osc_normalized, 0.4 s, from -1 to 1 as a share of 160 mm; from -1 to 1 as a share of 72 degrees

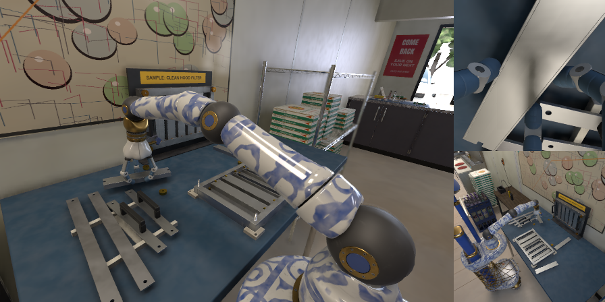R 723 43 906, 9 1 -100, -95 31 -8, 48, tips 0 -37 147, 23 18 145, -23 18 145. Base. Camera 77 333 1301, 59 -71 -39, -75 -66 7

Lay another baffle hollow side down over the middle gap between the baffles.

[-0.315, -0.335, 0.216, -0.003, 0.007, -0.175, 0.54, 0.000, 0.000, 0.000, 0.000, 0.000, 0.000, 0.000, 0.000, 0.000, 0.000, 0.000, 0.000]
